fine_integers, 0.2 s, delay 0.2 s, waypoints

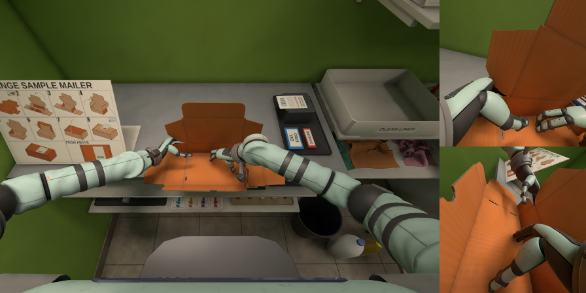R 424 -10 893, 3 3 -100, 54 84 4, 81, tips 13 -12 103, 18 89 104, 3 89 105. L 464 110 948, 7 -89 -45, -99 -10 5, 45, tips 13 -11 105, 18 -68 105, 3 -69 106. Base. Head 0 54. Camera 66 2 1527, 57 0 -82, 0 -100 0
42396,-1034,89304,8804,29978,516,8060,1260,-1166,10284,1761,8920,10396,306,8913,10548,46430,10989,94836,16442,-14431,9633,4453,1284,-1139,10467,1774,-6779,10540,326,-6925,10556,0,0,0,-5,9510

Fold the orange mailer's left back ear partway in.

42261,-1137,88042,8776,30163,49,8060,1351,-865,10366,1751,8956,10475,478,9059,10649,48702,8513,92461,18346,-13876,8728,4338,1295,-1125,10466,1791,-6731,10535,343,-6807,10533,13,43,-2,34,9496
